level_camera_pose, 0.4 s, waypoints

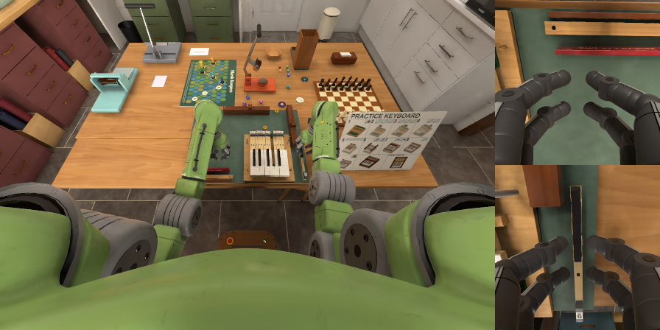R 285 707 444, 0 100 0, 100 0 -1, 17, tips 18 -16 147, 18 17 147, -18 16 147, -18 -16 147. L -127 642 378, -1 100 1, -100 -1 1, 14, tips 19 15 147, 18 -15 147, -18 -15 146, -18 15 146. Base. Head 0 63. Camera 1570, 0 89 45, 100 0 0
R571677361500600500600500499017t500500500i500500500m500500500r500500500 L468660345499600501400499501014t500500500i500500500m500500500r500500500 B500500500 E500500

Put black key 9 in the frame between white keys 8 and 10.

R571685361500600500600500499018 L468660344499600501400499501014 E500499
